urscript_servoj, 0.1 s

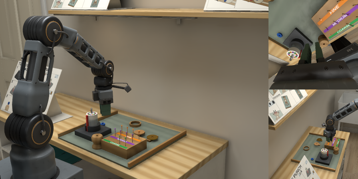R joints -4 12 116 0 52 41, 451 27 994, 1 0 -100, -60 -80 0, 16. Torso joints 499. Camera -500 -845 1464, 77 58 -28, 59 -80 -3
servoj([-0.0693, 0.2169, 2.0174, -0.0017, 0.8994, 0.7103])
rq_move(212)
set_torso([0.499])

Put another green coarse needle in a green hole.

servoj([0.0430, 0.1860, 2.0878, -0.0090, 0.8606, 0.4286])
